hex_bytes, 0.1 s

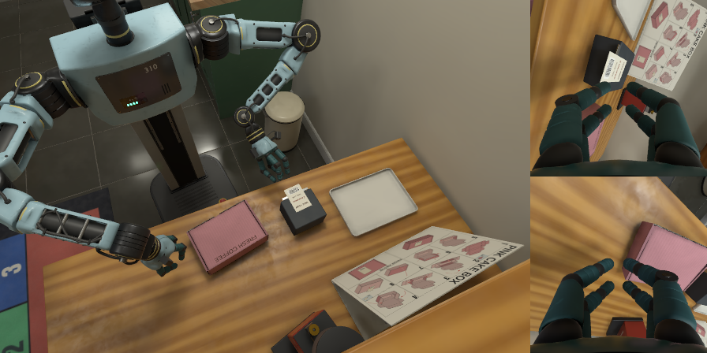R -247 854 185, 15 99 6, 60 -14 79, 11, tips 18 -14 131, 19 14 131, -19 14 131, -19 -14 131. L 63 870 462, 53 49 -69, 48 -85 -22, 20, tips 19 18 131, 19 -18 131, -19 -18 131, -19 18 131. Base. Camera 1795, 1 89 46, 100 -2 0

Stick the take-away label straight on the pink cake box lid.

800800800800800800E5980080080080080080080080080080080080083E7E67F878C79889AD14800800800800800800800800800800800800800800800
